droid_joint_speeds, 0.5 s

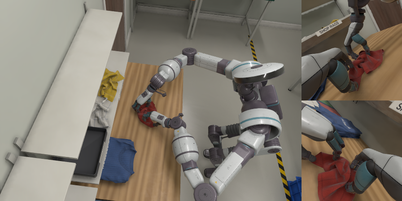R joints 102 39 -68 107 56 -69 29, 777 -31 815, 1 0 -100, 82 57 1, 57, tips 21 19 153, 30 96 155, 5 97 155. L joints 104 55 -84 130 17 -58 71, 707 73 816, 38 -15 -91, -85 33 -40, 55, tips 21 -21 153, 30 -96 154, 6 -96 155. Torso joints 294. Base. Camera 713 890 2194, 1 -59 -81, -99 -10 7

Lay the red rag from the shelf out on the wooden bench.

[-0.01, 0.00, 0.00, -0.01, -0.01, 0.01, 0.00, 0.54, 0.000, 0.005, 0.000, 0.000, -0.004, 0.000, 0.002, -0.004, 0.000, 0.00, 0.00, 0.00, 0.00, 0.00, 0.00, 0.00, 0.47, 0.000, 0.000, 0.000, 0.000, 0.000, 0.000, 0.000, 0.000, 0.000, 0.000, 0.000, 0.000, 0.000]
